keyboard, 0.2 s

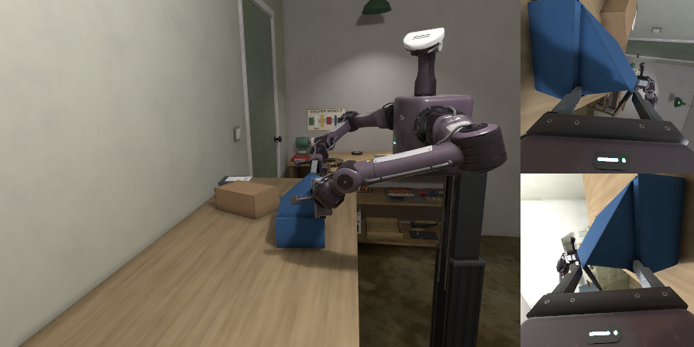R 191 353 1274, -25 38 -89, 10 93 36, 95. L 167 353 1065, -2 38 93, 0 -93 38, 95. Base. Camera 519, -1 23 97, 100 5 0

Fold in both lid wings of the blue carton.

R> d1 f1 x1 L> d1 f1 k1 x1
